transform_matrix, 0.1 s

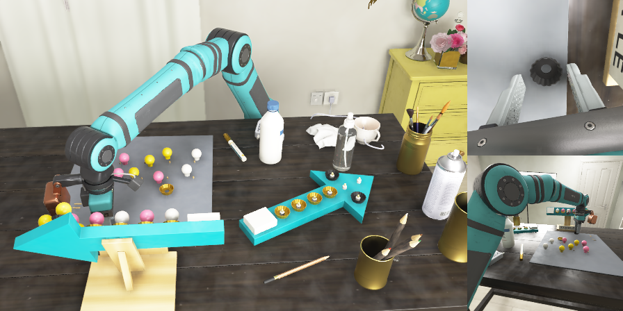R 908 -180 36, 0 0 -100, 86 51 0, 51. Camera 1551 369 834, -75 -27 -60, -33 94 0
matrix: -0.506 0.863 -0.001 0.908 0.863 0.506 -0.003 -0.180 -0.002 -0.002 -1.000 0.036; gripper: 0.051

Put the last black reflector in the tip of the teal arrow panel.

matrix: -0.506 0.863 -0.001 0.908 0.863 0.506 -0.003 -0.178 -0.001 -0.002 -1.000 0.036
